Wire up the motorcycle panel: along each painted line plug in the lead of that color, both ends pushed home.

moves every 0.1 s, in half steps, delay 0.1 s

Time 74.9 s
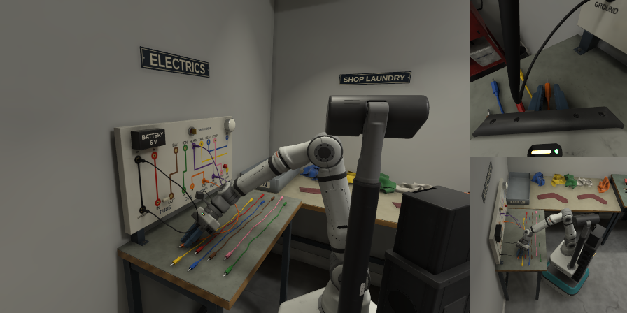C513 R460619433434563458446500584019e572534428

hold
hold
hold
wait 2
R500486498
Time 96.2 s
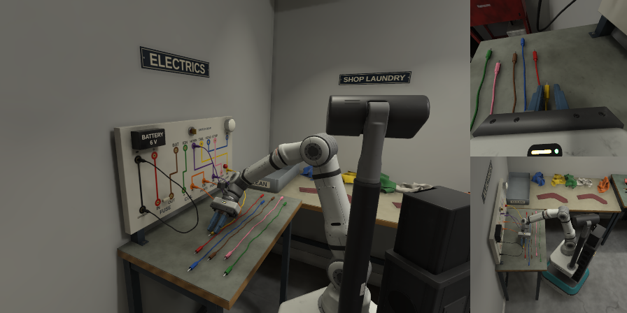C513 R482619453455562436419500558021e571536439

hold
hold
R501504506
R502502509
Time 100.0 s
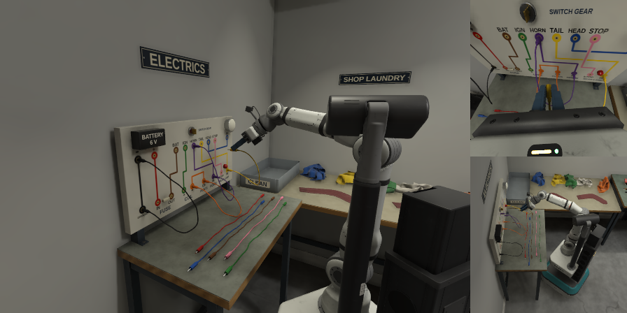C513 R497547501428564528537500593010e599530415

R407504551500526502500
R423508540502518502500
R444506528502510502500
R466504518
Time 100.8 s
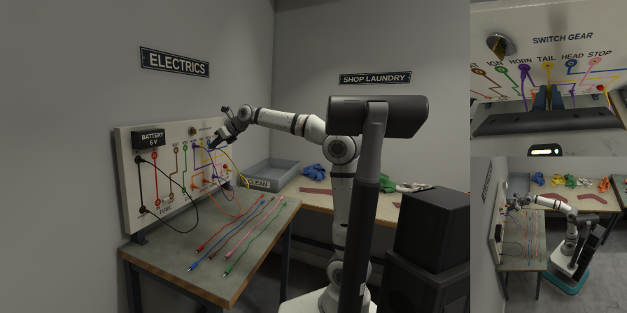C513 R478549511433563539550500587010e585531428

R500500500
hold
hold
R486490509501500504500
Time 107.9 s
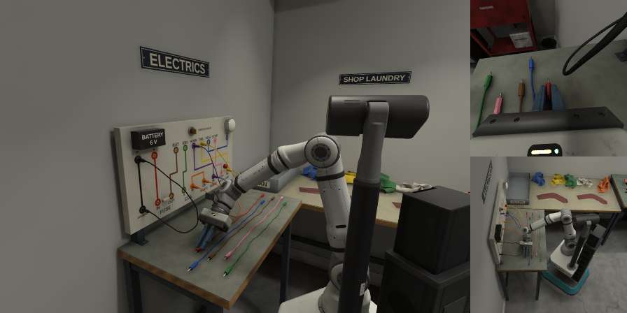C513 R474619428457563435417500555010e571534430

R511466494500506500500
R527468489502520500500
R539484489500532500500
R546484495500538500500
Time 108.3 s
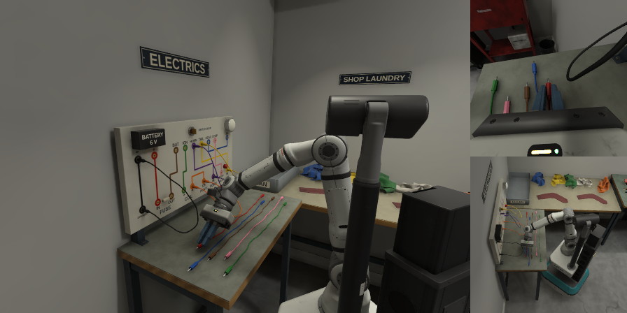C513 R478614426451563440423500563010e582531425

R544476504500538500500
R539464508500538500500
R533456508500538500500
R525450509500538500500
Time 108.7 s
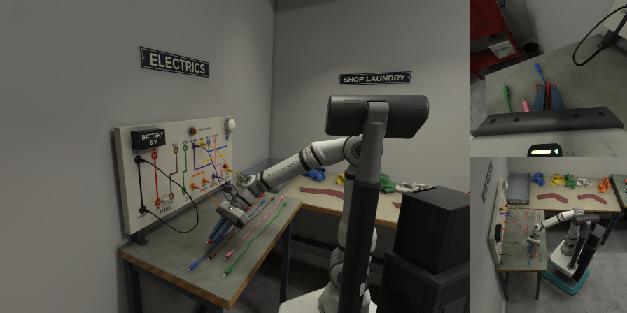C513 R487609427436563456443500582010e602530415

R517448507500538500500
R505446505500538500500
R497444506500538500500
R491446506500540500500
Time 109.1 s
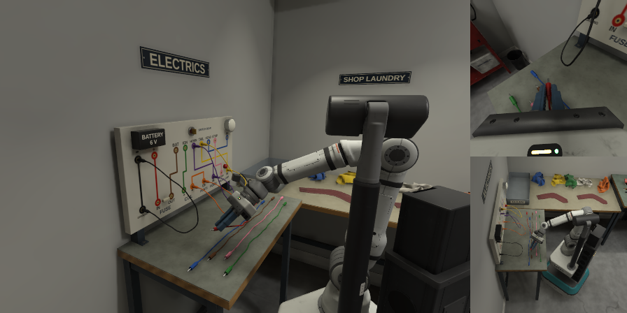C513 R490599428427563473465500594010e614532411

R487448506500540500500
R485450503498538500500
R483452505498538500500
R483454505500538500500
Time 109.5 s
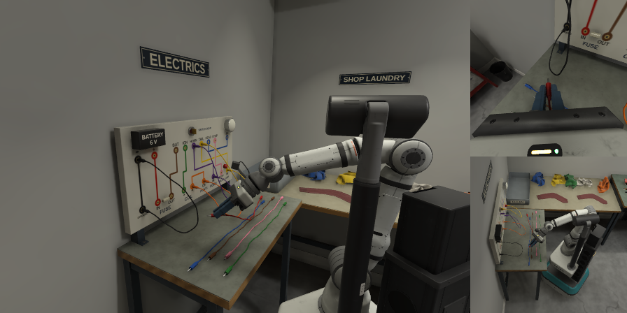C513 R487587429423563497496500600010e622534413

R481456504500538502500
R480458506500538502500
R480460506500538500500
R482460507500540500500
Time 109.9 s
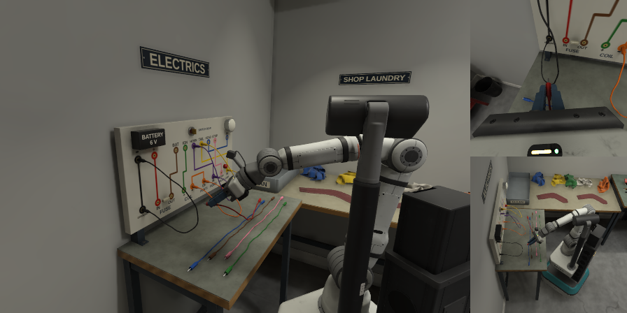C513 R483578430425563518523499597010e619533418

R482460509500540502500
R484466507500532502500
R489476504500522502500
R496488501500512500500
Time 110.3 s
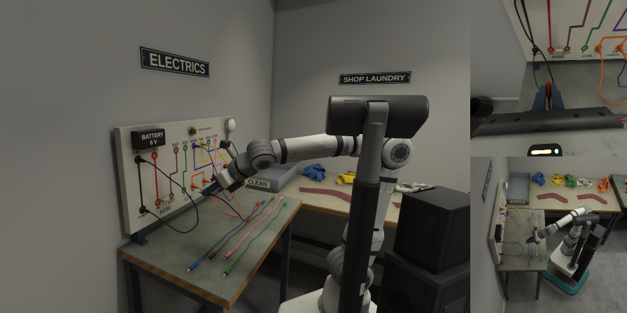C513 R479570431431563536547500588010e612531420

hold
hold
hold
R500500500
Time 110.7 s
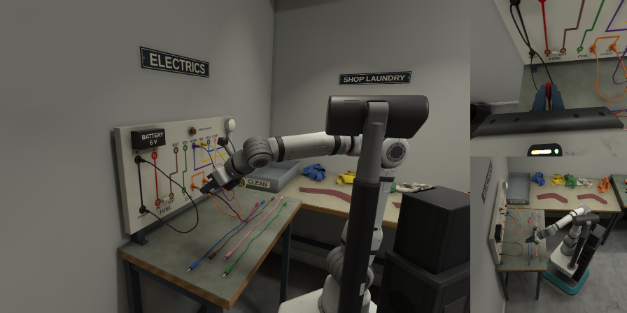C513 R479569431433563539550499587010e611531420

R491504502
R474516509
R454530516
R439540523
R430544527
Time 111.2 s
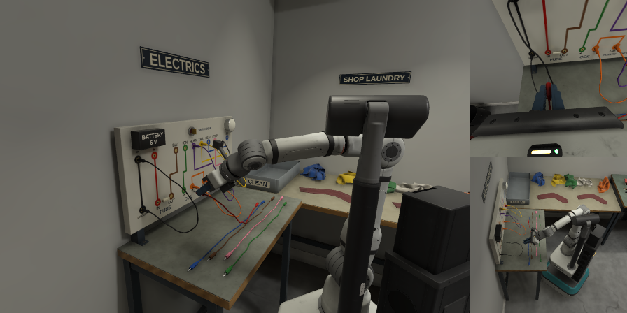C513 R472573434433563539550499587010e603530418

R426548533
R428548535
R428548535
R428548535
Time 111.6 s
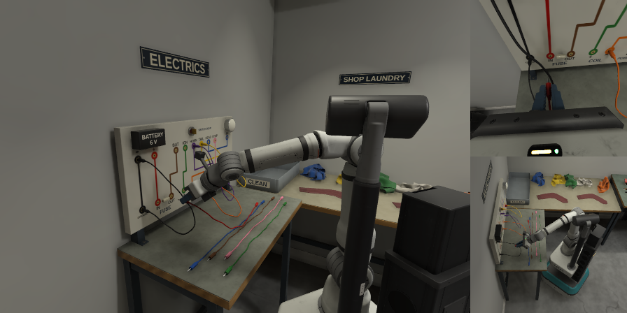C513 R457584441433563539550500587010e586531418

R428548535
R438542535
R457532534
R478520530
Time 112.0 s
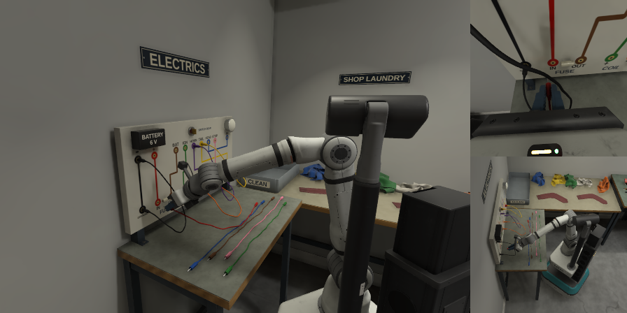C513 R443594448433563539550499587010e572533420

R495508524
R503502515
hold
hold
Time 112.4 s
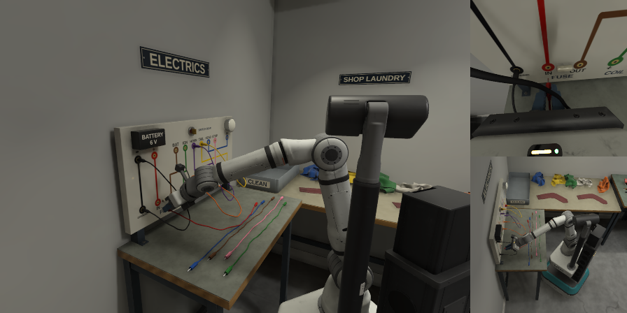C513 R442595453432563539549500587010e571534421

hold
hold
hold
R500500500498500500500
R500494500
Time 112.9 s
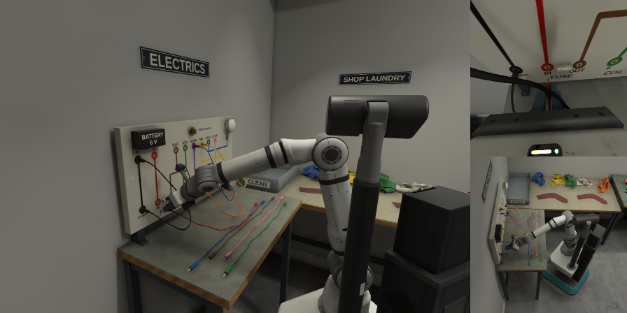C513 R442595453433563538549500587010e571534421

R497482504
R493474505
R486482508
R482494511
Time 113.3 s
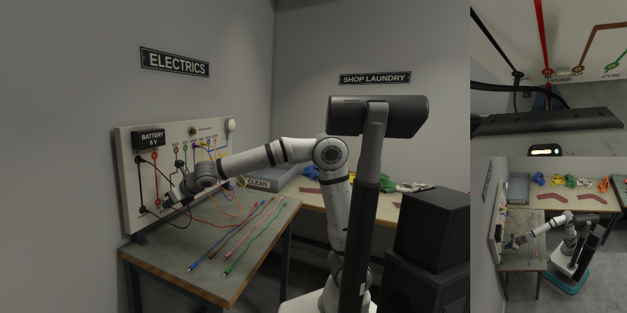C513 R440591454433563538550500587010e570534421

R479500512
R482500511
R482498511
R479500512
